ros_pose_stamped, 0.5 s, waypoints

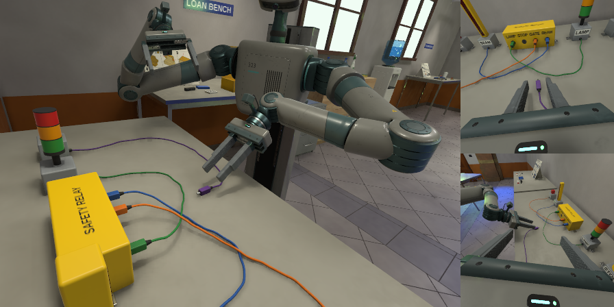R 462 -161 276, 47 72 -51, 78 -61 -14, 128. L 589 99 57, 79 -21 -58, -26 -97 0, 47. Camera 1060 406 379, -79 -44 -43, -53 85 9
right_pose: {position: {x: 0.4619, y: -0.1606, z: 0.2756}, orientation: {x: -0.794, y: -0.352, z: -0.417, w: 0.270}}
right_gripper: {position: 0.1280}
left_pose: {position: {x: 0.5888, y: 0.0991, z: 0.0570}, orientation: {x: 0.880, y: -0.114, z: 0.457, w: 0.060}}
left_gripper: {position: 0.0470}

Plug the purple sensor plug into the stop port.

right_pose: {position: {x: 0.4620, y: -0.1606, z: 0.2755}, orientation: {x: -0.794, y: -0.352, z: -0.417, w: 0.270}}
left_pose: {position: {x: 0.6119, y: 0.0925, z: 0.0208}, orientation: {x: 0.879, y: -0.113, z: 0.459, w: 0.061}}
left_gripper: {position: 0.0300}
